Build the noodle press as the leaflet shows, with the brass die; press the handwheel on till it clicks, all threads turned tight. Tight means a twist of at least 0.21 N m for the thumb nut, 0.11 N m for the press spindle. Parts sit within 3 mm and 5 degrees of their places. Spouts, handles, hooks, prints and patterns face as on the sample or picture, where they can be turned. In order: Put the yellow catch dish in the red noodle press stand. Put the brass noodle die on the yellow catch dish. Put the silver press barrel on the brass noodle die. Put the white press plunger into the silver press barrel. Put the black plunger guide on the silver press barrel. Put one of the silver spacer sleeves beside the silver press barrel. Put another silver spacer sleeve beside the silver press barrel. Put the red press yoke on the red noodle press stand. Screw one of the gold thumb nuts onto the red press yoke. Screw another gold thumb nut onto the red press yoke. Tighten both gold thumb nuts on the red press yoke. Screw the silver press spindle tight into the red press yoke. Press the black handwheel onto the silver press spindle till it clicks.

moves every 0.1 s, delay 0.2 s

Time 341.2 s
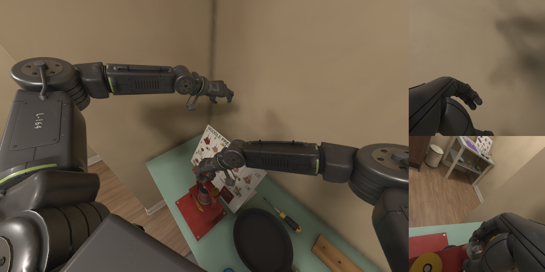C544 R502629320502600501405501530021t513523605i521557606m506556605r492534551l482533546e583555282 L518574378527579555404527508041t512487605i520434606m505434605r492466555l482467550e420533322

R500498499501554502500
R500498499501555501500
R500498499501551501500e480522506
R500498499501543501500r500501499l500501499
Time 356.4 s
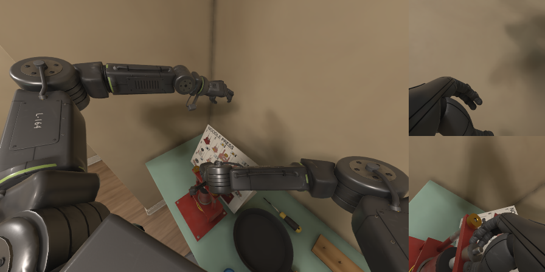C544 R501629319500600500467500594024t511520604i521557605m505557605r491536547l482535543e580567282 L518574378527579555404527508041t512487605i520434606m505434605r492466555l482467550e420533322

R502499499500446501500
R502498501500450501500e492464505 Le501501501
R501496503501452501500e498501501
R500496502501450501500m500498499e501531498
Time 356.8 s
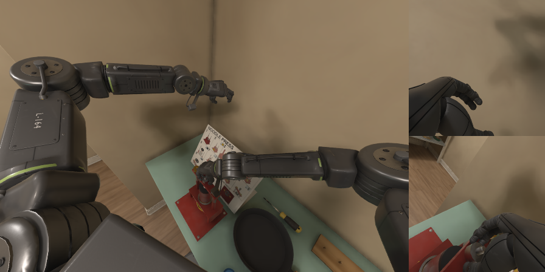C544 R501630318501600499419502559027t511520604i521559605m505560605r491536547l482535543e584556281 L518574378527579555404527508041t512487605i520434606m505434605r492466555l482467550e420533322

R500497499501446502500e496546499
R500498497500443503500
R499499497500445503500
R499499497500453502500m500500501
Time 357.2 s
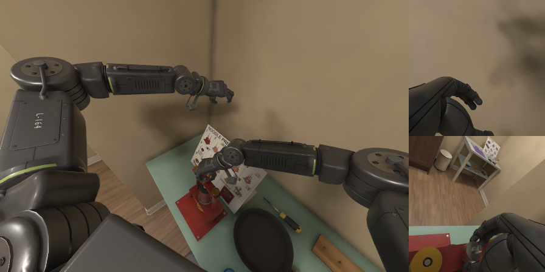C544 R502629320502600500400502507026t511520604i521559605m505558604r491536547l482535543e583560281 L518574378527579555404527508041t512487605i520434606m505434605r492466555l482467550e420533322

R499499497500466501500
R500498497500480501500
Rr500500501l500500501
R501499498
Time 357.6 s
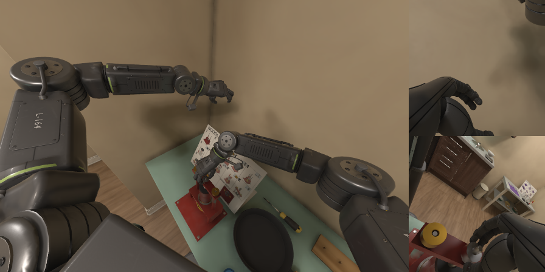C544 R501629319500600500409500459026t511520604i521559605m505558605r491536547l482535543e576569283 L518574378527579555404528508041t512487605i520434606m505434605r492466555l482467550e420533322

hold
Rr500499501
Rt502502500i499499501m500498500r500498508l501498506
Rt502505500i499497501m500495500
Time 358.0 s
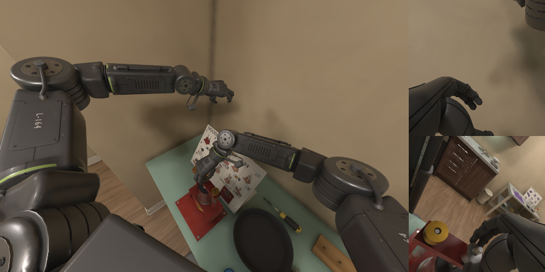C544 R501629319499600500411499454026t511519604i521559605m505558605r491535548l481535544e574570284 L518574378527579555404527508041t512487605i520434606m505434605r492466555l482467550e420533322

R501500499500501500500t501502500i500496500m500495500r500500505
R501500498500502500500t501500500i500494500m500499500
R501500498500505500500t501504499i500498499m500498499e502497500
R501500498500513500500t501511498i499496499m500495498r500500499l500500499e509493498
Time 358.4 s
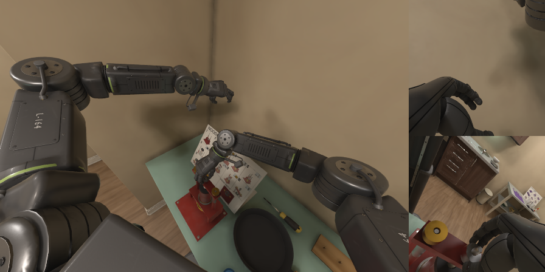C544 R501629319499600500411499455024t512520605i520557606m505556606r492534555l482533550e574570283 L518574378527579555404528508041t512487605i520434606m505434605r492466555l482467550e420533322

R501500499500522500500t502516496i499494498m500493497r500500497l500500498
R501500499500534500500t502512497i499495499m500495498l501500498
R501499498500543500500l501500498
R501499498500549500500m499494498r500500498l501500498
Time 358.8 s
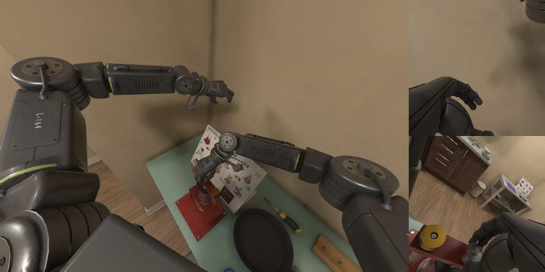C544 R501629320500600500405500470022t512521604i520556605m506555605r492534553l482533549e577568283 L518574378527579555404527508041t512487605i520434606m505434605r492466555l482467550e420533322

R501499498500551501500t502513497i499493498m499493498r500500498l500500498e510454500
R501499497500550501500t502515496i499492497m499492497r500500498l500500498e504462501
R500499496500548502500r500500498l500500498e507490497 Le502500501
R499499496499549502500r500500498e510519494
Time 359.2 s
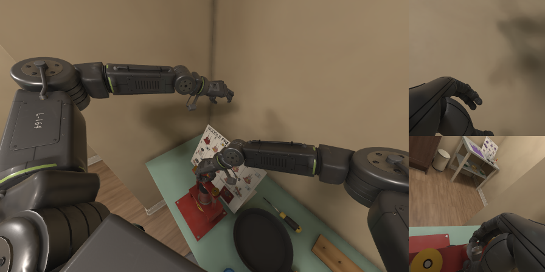C544 R501629320501600501403501523021t513522604i520556605m505555605r492534551l483533546e583559282 L518574378527579555404527508041t512487605i520434606m505434605r492466555l482467550e420533322

R500499498500551502500i498492498r500501498l500501498
R500498499501554502500
R500498499502556501500
R499498499502552501500e481525505
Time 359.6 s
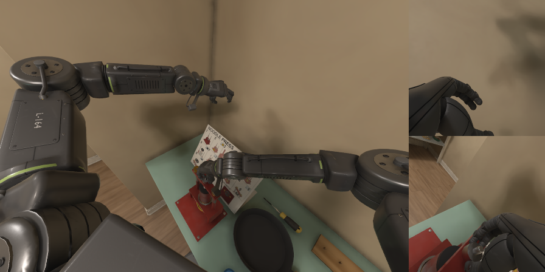C544 R501629319501600499428501570021t510522604i520556605m504555605r492534549l482534544e585559280 L518574378527579555404527508041t512487605i520434606m505434605r492466555l482467550e420533321

R499498499501543501500t504514496r500501499l500501499e477513508
R499498499501531500500
R500498499500518500500
hold
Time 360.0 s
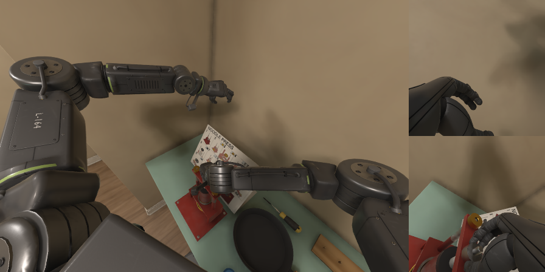C544 R501629319499600500474500597021t511522604i520556605m504555605r492535548l482534543e581568281 L518574378527579555404527508041t512487605i520434606m505434605r492466555l482467550e419533322

hold
hold
hold
Rt504511497i499494498m501494498
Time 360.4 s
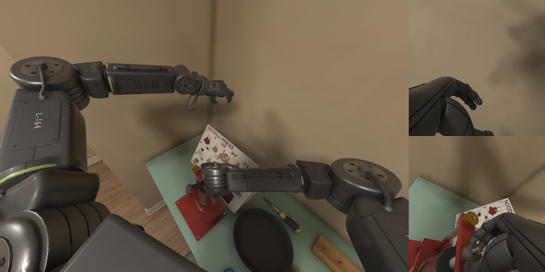C544 R501629319499600500485500599021t511522604i520556605m504555605r492535547l482535543e578569282 L518574378527579555404527508041t512487605i520434606m505434605r492466555l482467550e419533322

Rt501504499i500498499m500498499
Rt500499500i500501500m500501500
Rt500499500i500502500
Rt500499500i500502500m500502500
Rt500498500i500503500m500502500
Ri500502500m500502500
hold
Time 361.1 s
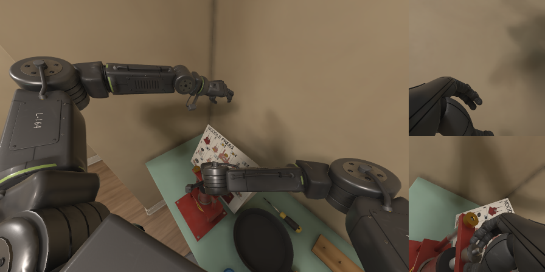C544 R501629319499600500485500599025t510519604i520558605m504557605r492535547l482535543e578569282 L518574378527579555404528508041t512487605i520434606m505434605r492466555l482467550e420533322

R501500499500499500500t501500500m500502500r500499504l500500502
R501500498500490500500t502500500i500501500r500499503l500499502
R501500498500480500500m501501500r500499506l500498505
R500499498501472500500l500499503
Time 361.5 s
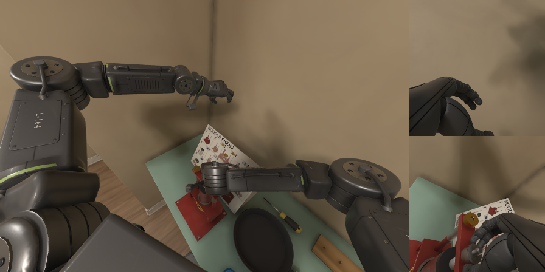C544 R501629320499600500484500599029t511518604i520560605m504560605r492535549l482535544e578569282 L518574378527579555404527508041t512487605i520434606m505434605r492466555l482467550e420533322

R501499499501469500500r500500504e514485496
R501499499501468500500l500500501
R501499499500467500500l501500503
R500499498500467500500
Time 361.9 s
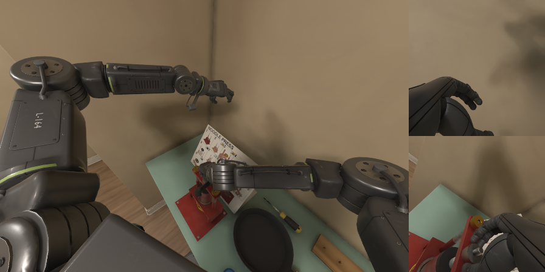C544 R501629320500600500456500590030t512518604i520560605m505560605r492534555l482533547e582567281 L518574378527579555404527508041t512487605i520434606m505434605r492466555l482467550e420533322

R501499498500467500500
R501499498500467501500
R501499499500468501500e495477504
R501498500500468501500e495489503
